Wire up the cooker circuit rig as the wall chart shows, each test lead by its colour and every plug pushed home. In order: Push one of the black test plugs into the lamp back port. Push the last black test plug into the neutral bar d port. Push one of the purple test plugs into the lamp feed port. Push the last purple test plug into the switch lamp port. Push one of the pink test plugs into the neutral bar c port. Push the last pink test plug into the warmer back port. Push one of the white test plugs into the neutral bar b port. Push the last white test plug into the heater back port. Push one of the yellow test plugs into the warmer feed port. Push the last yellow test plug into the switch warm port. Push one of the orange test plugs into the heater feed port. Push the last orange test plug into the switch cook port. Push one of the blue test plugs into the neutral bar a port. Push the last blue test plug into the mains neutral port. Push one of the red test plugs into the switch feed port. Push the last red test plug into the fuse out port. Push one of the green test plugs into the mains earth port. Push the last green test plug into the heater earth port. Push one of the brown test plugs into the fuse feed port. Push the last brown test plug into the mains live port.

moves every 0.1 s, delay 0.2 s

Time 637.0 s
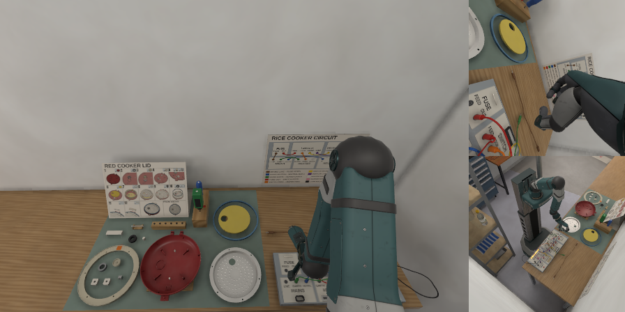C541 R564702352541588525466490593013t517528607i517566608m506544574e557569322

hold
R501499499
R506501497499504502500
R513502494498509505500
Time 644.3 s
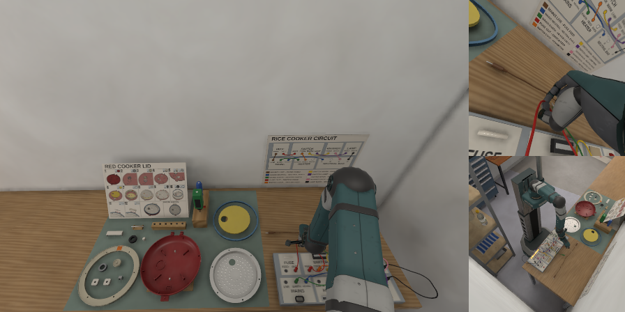C541 R576742373500600500528500596000t518538606i519550607m506545563e569603335

hold
hold
hold
Rt500503499i501498498m500500501
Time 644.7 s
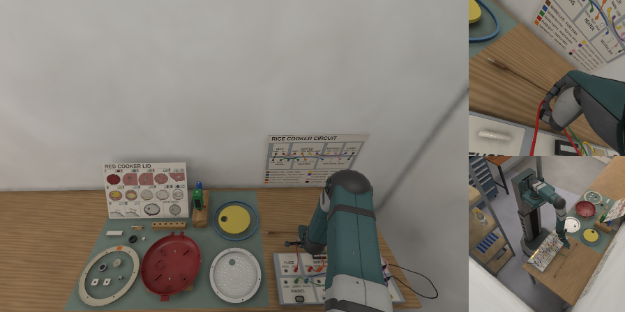C541 R576744373500600500528500596000t518538606i519550607m506545563e569603335

Rt499498500i499505500m500501503
Rt499492501i498513501m500499508
Rt500490502i498514500m500500508
Rt500491502i498512500m500499508
Rt500496500i499505500m500499504
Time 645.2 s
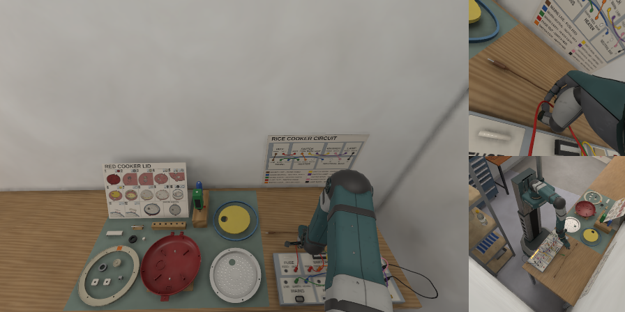C541 R576744373500600500528500596006t517532607i518561608m506544569e569603335

Rt500499499m500499503
hold
R500501500
hold
R500501500
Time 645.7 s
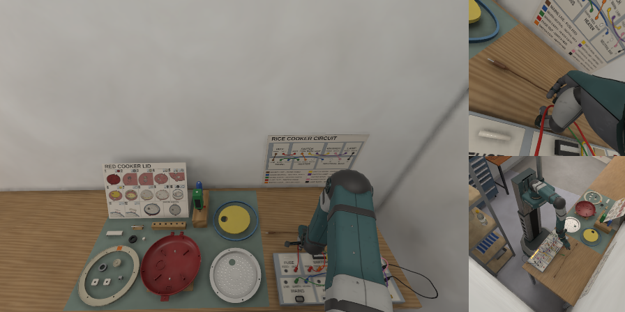C541 R576744373500600500528500596012t517528607i517566608m506543574e569603335

R500501500
R500496500
R500486500
R500475500
R500468499
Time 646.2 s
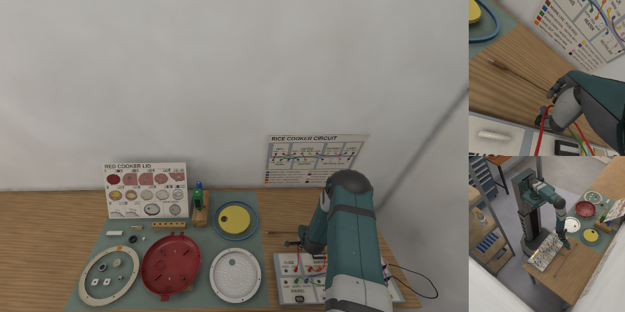C541 R576742373500600500528500596012t517528607i517566608m506543574e569601335

R505470498501503501500
R513480496502509504500
R519493494503514506500
R522502492504515507500
